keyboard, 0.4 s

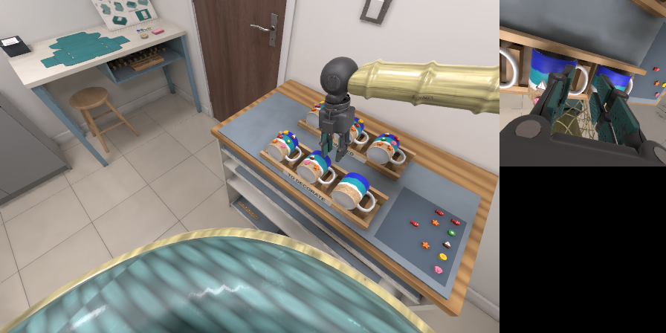R 267 486 432, 21 96 -20, 69 -29 -66, 34. Base. Camera 1439, 0 80 61, 100 0 0

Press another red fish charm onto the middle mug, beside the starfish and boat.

> d77 s52 i5 j5
